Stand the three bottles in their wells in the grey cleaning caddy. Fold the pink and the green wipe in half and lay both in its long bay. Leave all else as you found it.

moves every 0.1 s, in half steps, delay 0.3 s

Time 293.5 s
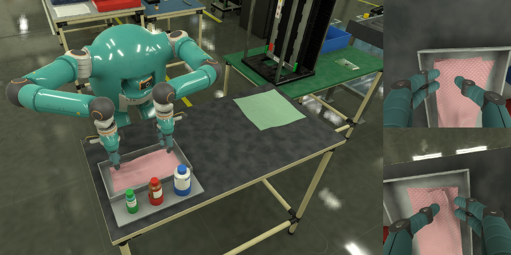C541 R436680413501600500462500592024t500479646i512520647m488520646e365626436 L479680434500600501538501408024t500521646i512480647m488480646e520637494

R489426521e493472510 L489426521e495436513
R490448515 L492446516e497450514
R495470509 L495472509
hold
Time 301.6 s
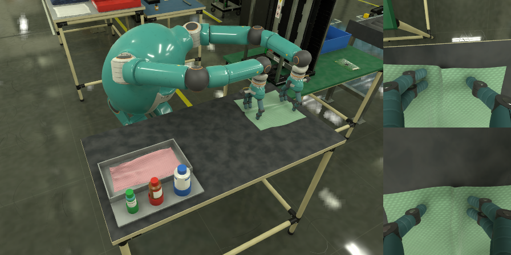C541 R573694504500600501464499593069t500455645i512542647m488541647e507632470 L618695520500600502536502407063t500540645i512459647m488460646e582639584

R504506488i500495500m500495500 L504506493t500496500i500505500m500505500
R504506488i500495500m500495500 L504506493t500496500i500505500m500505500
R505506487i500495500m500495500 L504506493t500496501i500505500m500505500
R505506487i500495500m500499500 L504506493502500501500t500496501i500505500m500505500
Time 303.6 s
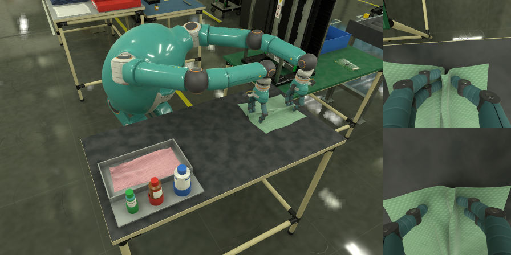C541 R576694497499600503464497593055t500458645i512522647m488537647e507634469 L621695514499600504536504407012t500513645i512484647m488486647e579639572

Ri500494500 L500508500t500495500i500506500m500506500
Ri500494500 Lt500500499i500506499m500507499
Ri500494500 Lt500500499i500507499m500507499
Ri500494499 L500506500i500507499m500503499
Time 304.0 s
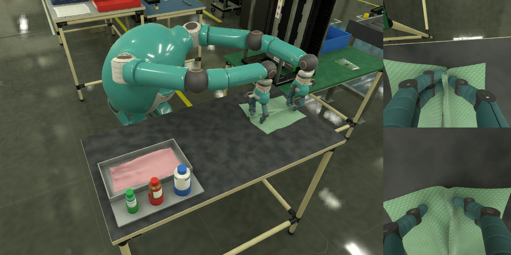C541 R576694496499600504464496593051t500458645i512515647m488537647e507634469 L621695513499600504536505407002t500509646i512490647m488491647e578639571

Ri500493499
Ri500494499 Lt500495498i500504498m500506498
Ri500495500 Lt500486494i500511495m500512495
Ri500495500 Lt500479489i500517491m500517491
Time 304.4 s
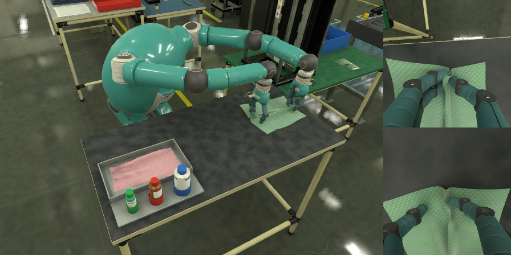C541 R576694496499600504464496593049t500457645i512509647m488537647e507634469 L621695513498600505536505407000t500511646i512495647m488494647e578639571

Rt500500501i500498500 Lt500477487i500519490m500518490
Rt500510499i500494497m500492499 L503506499
Rt500519497i500489493m500485497
Rt500526494i500484491m500479496
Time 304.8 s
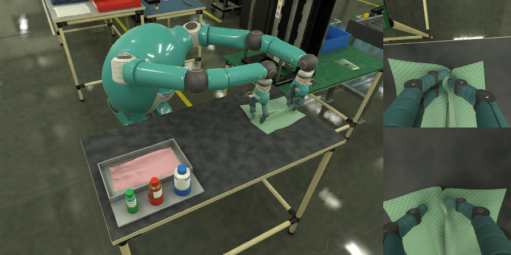C541 R576694496499600504464496593046t500457645i512503647m488537647e507634469 L621695513498600505536505407000t500508645i512495647m488497646e578639570

Rt500524494i500485493m500482496 Lt500479488
Rt500517495m500486497
R502502501t500513497m500490498
R503504499m500492499
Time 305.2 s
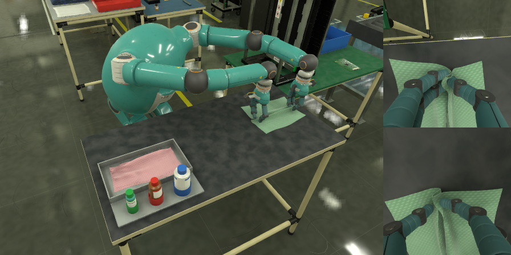C541 R576695496499600504464496593011t500478642i512491640m488521644e507634469 L621695513498600505536505407000t500507645i512495647m488497646e578639570

R501506498t500513496
Rt500514495m500495499
Rm500497500
hold
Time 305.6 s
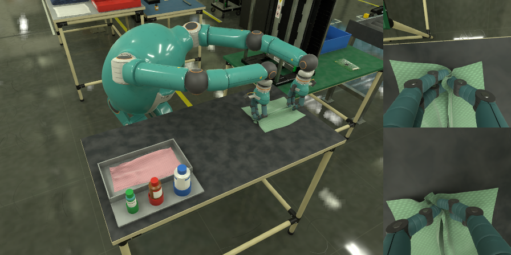C541 R576695496499600504464496593001t500482642i512492642m488509641e507634469 L621695513498600505536505407000t500507645i512495647m488497646e578639570

Rt500513495m500498500
Rt500514494
R500500500t500512495i500492496 L503500499t500481490i500517491m500516492
R500488500t500510496i500493497m500502501 L503488499t500483491i500516492m500515493
R500472500t500508497i500494497 L500472500t500484492i500515493m500514494
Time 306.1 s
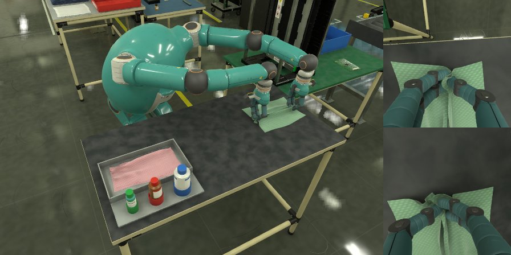C541 R576695496499600504464496593000t500484642i512493642m488505641e507634469 L621695513498600505536505407000t500507645i512495647m488497646e578639570

R500458500m500503501 L499458502t500485492i500514493m500513494
R500454500t500507497i500495497 L500454500m500512494
R500458500i500495498m500502501 L500460500t500485493i500513494
R500468500t500506498 L498468499t500486493
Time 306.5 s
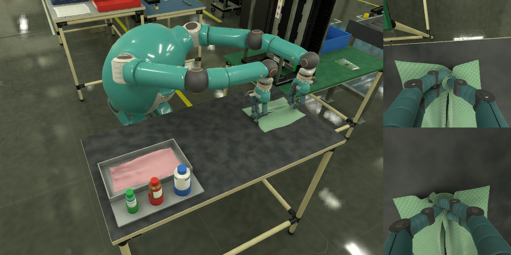C541 R576690496499600504464496593000t500484643i512493643m488506642e507632469 L621690513498600505536505407000t500508645i512495647m488498646e578636570

L500484500m500511494
R500496500
hold
hold
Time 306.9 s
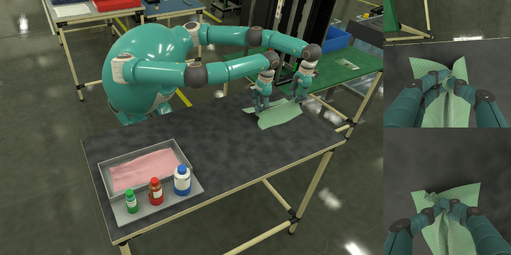C541 R576683496499600504464496593000t500483643i512493643m488508643e506629470 L621683513498600505536505407000t500508645i512495647m488498646e577633569

hold
R503506499t500505498i500499499m500502501 Li500512494
R507512499t500498500i500513502m500509502 L500500500
R509518500497500501500t500490502i500525504m500517504
R509518500t500487502i500530503m500518503
R508520502497500501500t500490502i500523502
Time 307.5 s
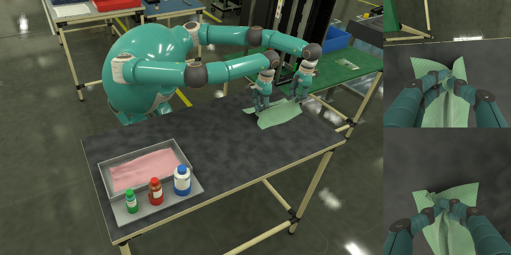C541 R577683496499600504464496593001t500484643i512494643m488509643e507630470 L621683513498600505536505407000t500508645i512495647m488498646e577633569

R509518500496500498500t500495501i500515500
R507516499
R504512500
hold
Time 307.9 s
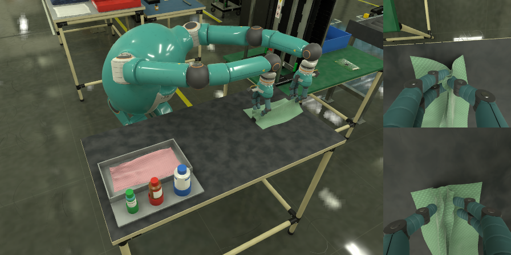C541 R579687496498600502464497593035t500472645i512523647m488527647e508632473 L621683513498600505536505407000t500508645i512495647m488498646e577633569

R502502501
hold
hold
R500502500
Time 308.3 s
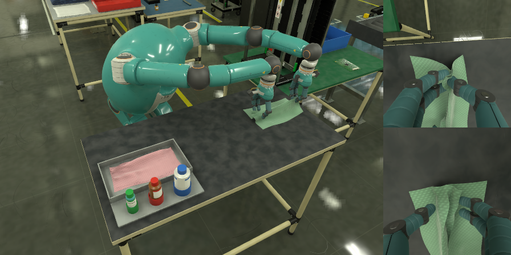C541 R580689496499600501464498593040t500471645i512528646m488528647e509633473 L621683513498600505536505407000t500508645i512495647m488498646e577633569

R500506500
R500512500
R500514500
R500514500498500499500
R500512500
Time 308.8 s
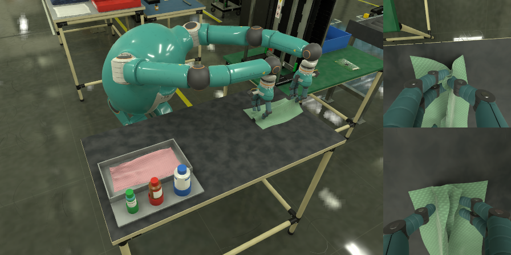C541 R580691496499600501464498593040t500471645i512528646m488528647e509633473 L621683513498600505536505407000t500508645i512495647m488498646e577633569

R500510500
R500508500
R500506500
R500506500
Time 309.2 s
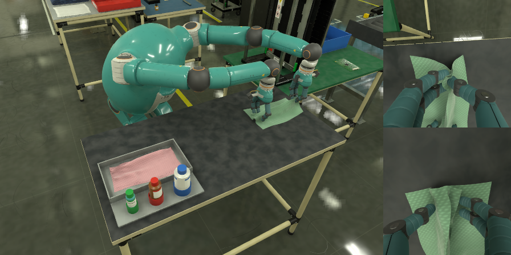C541 R580693496500600501464499593040t500471645i512528646m488528647e509635473 L621683513498600505536505407000t500508645i512495647m488498646e577633569

R500506500
R500508500
hold
Rt500499500
hold
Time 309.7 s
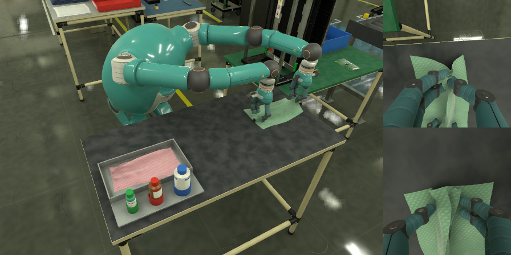C541 R580694496500600500464500593040t500471645i512528646m488528646e509635473 L621683513498600505536505407000t500508645i512495647m488498646e577633569

hold
Rt500504500i500496500m500495500
R502506496
R503506495
R503506495t500504500i500496500m500495500
R503506495t500504500i500496500m500495500
R501506494t500504500i500496500
R502506492502500501500t500504500i500496500m500499499
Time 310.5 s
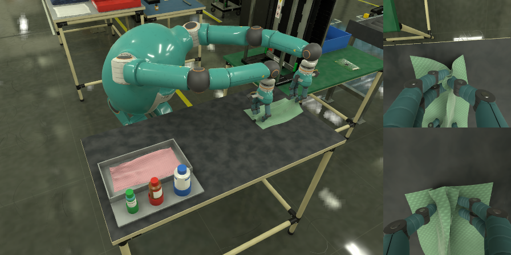C541 R580694495500600501464499593035t500474645i512524646m488527647e509635473 L621683513498600505536505407000t500508645i512495647m488498646e577633569

R502506492t500505500i500496500
R501506494t500504500i500496500
R502506496t500504500i500496500
R503506495501500503500t500504501i500496501
